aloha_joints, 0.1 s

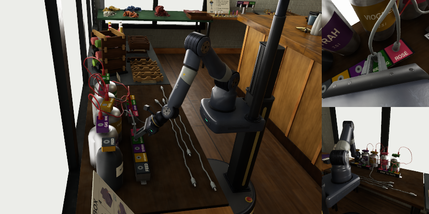R joints -30 55 97 -102 31 139, 572 165 76, 69 -18 -71, -26 -97 0, 16. Torso joints 513. Base. Camera 698 1295 891, -18 -85 -49, -98 17 6
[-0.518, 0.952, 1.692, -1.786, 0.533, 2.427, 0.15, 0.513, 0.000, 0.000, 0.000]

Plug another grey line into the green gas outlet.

[-0.517, 0.957, 1.690, -1.785, 0.530, 2.427, 0.00, 0.513, 0.000, 0.000, 0.000]
